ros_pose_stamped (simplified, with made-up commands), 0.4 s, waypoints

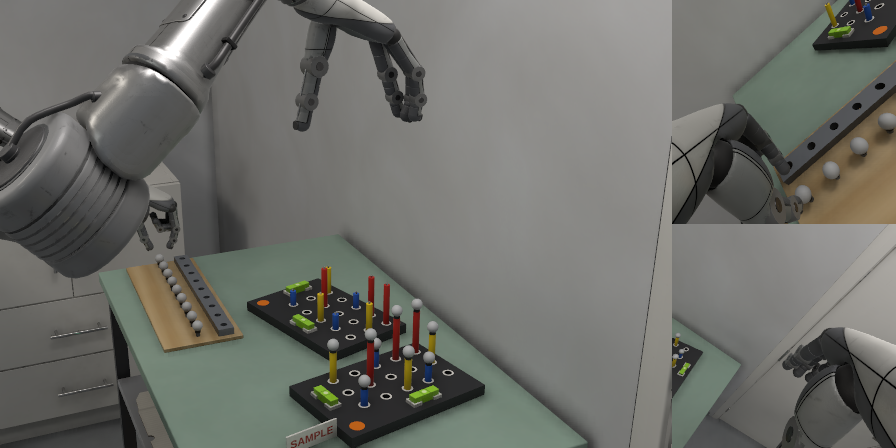R 538 -425 564, 0 0 -100, 100 0 0, 104, tips 9 -10 133, 25 112 135, 7 113 135, -11 113 131. L 510 520 65, 0 0 -100, -99 16 0, 14, tips 15 -29 134, 16 -72 136, 7 -47 80, -11 -43 71. Base. Camera 148 -1282 792, 37 86 -36, 92 -40 0
right_pose: {position: {x: 0.5385, y: -0.4255, z: 0.5642}, orientation: {x: -0.707, y: -0.707, z: 0.001, w: 0.001}}
right_gripper: {position: 0.1037}
right_thumb: {thumb_x: 0.0088, thumb_y: -0.0100, thumb_z: 0.1331}
right_index: {index_x: 0.0249, index_y: 0.1122, index_z: 0.1349}
right_middle: {middle_x: 0.0065, middle_y: 0.1127, middle_z: 0.1353}
right_ring: {ring_x: -0.0114, ring_y: 0.1131, ring_z: 0.1313}
left_pose: {position: {x: 0.5095, y: 0.5198, z: 0.0647}, orientation: {x: -0.648, y: 0.762, z: -0.001, w: 0.002}}
left_gripper: {position: 0.0140}
left_thumb: {thumb_x: 0.0151, thumb_y: -0.0294, thumb_z: 0.1338}
left_index: {index_x: 0.0163, index_y: -0.0720, index_z: 0.1355}
left_middle: {middle_x: 0.0071, middle_y: -0.0471, middle_z: 0.0798}
left_ring: {ring_x: -0.0106, ring_y: -0.0430, ring_z: 0.0709}
base: {forward: 0.0000, left: 0.0000, turn_left: 0.000}

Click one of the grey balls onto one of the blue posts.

right_pose: {position: {x: 0.5384, y: -0.4256, z: 0.5642}, orientation: {x: -0.707, y: -0.707, z: 0.001, w: 0.001}}
left_pose: {position: {x: 0.5086, y: 0.5200, z: 0.0365}, orientation: {x: -0.648, y: 0.762, z: -0.001, w: 0.002}}
left_gripper: {position: 0.0142}
left_thumb: {thumb_x: 0.0152, thumb_y: -0.0290, thumb_z: 0.1339}
left_index: {index_x: 0.0162, index_y: -0.0716, index_z: 0.1355}
left_middle: {middle_x: 0.0070, middle_y: -0.0473, middle_z: 0.0800}
left_ring: {ring_x: -0.0106, ring_y: -0.0431, ring_z: 0.0706}
